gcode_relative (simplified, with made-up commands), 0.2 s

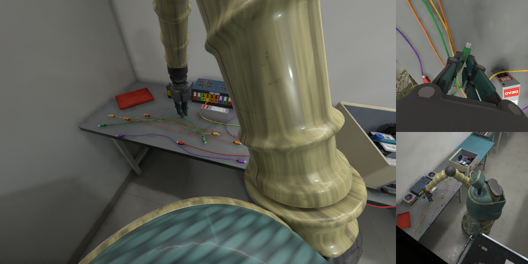R 673 -219 80, -1 0 -100, 18 -98 -1, 12. Base. Head -27 46. Camera 122 -36 527, 62 -31 -72, -45 -89 0

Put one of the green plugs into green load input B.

G91 G1 X-41.3 Y-33.8 Z0.4 A-0.1 B-0.4 C-7.4 S0.0
